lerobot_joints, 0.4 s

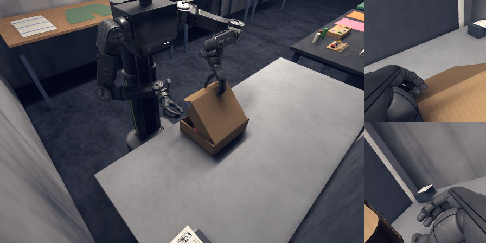R joints -10 21 -38 124 -67 -64 152, 453 -140 148, 93 31 -20, 34 -94 9, 17, tips 12 24 104, 20 54 105, 5 55 105, -9 34 55, -18 33 50. L joints 73 41 -79 121 48 -70 91, 489 30 220, -5 -41 -91, -100 0 5, 65, tips 13 0 105, 18 -78 106, 3 -78 105, -10 -80 102, -23 -79 90. Torso joints 761. Base. Camera 963 -601 796, -51 48 -71, 67 74 1
{"right_j1.pos": -10.4, "right_j2.pos": 21.0, "right_j3.pos": -37.7, "right_j4.pos": 123.7, "right_j5.pos": -67.1, "right_j6.pos": -64.2, "right_j7.pos": 152.2, "right_grip.pos": 22, "right_thumb_x.pos": 12.5, "right_thumb_y.pos": 24.3, "right_thumb_z.pos": 104.3, "right_index_x.pos": 19.5, "right_index_y.pos": 54.2, "right_index_z.pos": 104.9, "right_middle_x.pos": 5.4, "right_middle_y.pos": 54.7, "right_middle_z.pos": 105.3, "right_ring_x.pos": -8.6, "right_ring_y.pos": 34.0, "right_ring_z.pos": 55.1, "right_little_x.pos": -17.7, "right_little_y.pos": 32.8, "right_little_z.pos": 49.6, "left_j1.pos": 73.0, "left_j2.pos": 41.2, "left_j3.pos": -78.8, "left_j4.pos": 121.2, "left_j5.pos": 47.8, "left_j6.pos": -69.6, "left_j7.pos": 90.8, "left_grip.pos": 81, "left_thumb_x.pos": 12.6, "left_thumb_y.pos": -0.3, "left_thumb_z.pos": 104.6, "left_index_x.pos": 17.8, "left_index_y.pos": -78.3, "left_index_z.pos": 105.6, "left_middle_x.pos": 3.2, "left_middle_y.pos": -78.3, "left_middle_z.pos": 105.2, "left_ring_x.pos": -10.3, "left_ring_y.pos": -79.7, "left_ring_z.pos": 102.0, "left_little_x.pos": -22.8, "left_little_y.pos": -78.9, "left_little_z.pos": 90.2, "t1.pos": 761.5, "forward.pos": 0.0, "left.pos": 0.0, "turn_left.pos": 0.0}

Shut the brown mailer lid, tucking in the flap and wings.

{"right_j1.pos": -12.3, "right_j2.pos": 36.7, "right_j3.pos": -33.5, "right_j4.pos": 127.3, "right_j5.pos": -64.8, "right_j6.pos": -59.6, "right_j7.pos": 146.2, "right_grip.pos": 23, "right_thumb_x.pos": 12.5, "right_thumb_y.pos": 23.3, "right_thumb_z.pos": 104.3, "right_index_x.pos": 19.5, "right_index_y.pos": 55.2, "right_index_z.pos": 104.9, "right_middle_x.pos": 4.7, "right_middle_y.pos": 55.3, "right_middle_z.pos": 105.4, "right_ring_x.pos": -8.6, "right_ring_y.pos": 33.5, "right_ring_z.pos": 55.3, "right_little_x.pos": -17.6, "right_little_y.pos": 32.9, "right_little_z.pos": 49.4, "left_j1.pos": 71.8, "left_j2.pos": 41.7, "left_j3.pos": -79.4, "left_j4.pos": 122.8, "left_j5.pos": 43.2, "left_j6.pos": -69.1, "left_j7.pos": 92.2, "left_grip.pos": 80, "left_thumb_x.pos": 12.7, "left_thumb_y.pos": -1.8, "left_thumb_z.pos": 104.6, "left_index_x.pos": 17.8, "left_index_y.pos": -78.6, "left_index_z.pos": 105.6, "left_middle_x.pos": 3.2, "left_middle_y.pos": -77.4, "left_middle_z.pos": 105.0, "left_ring_x.pos": -10.3, "left_ring_y.pos": -79.0, "left_ring_z.pos": 102.0, "left_little_x.pos": -23.4, "left_little_y.pos": -79.5, "left_little_z.pos": 90.2, "t1.pos": 761.4, "forward.pos": 0.0, "left.pos": 0.0, "turn_left.pos": 0.0}
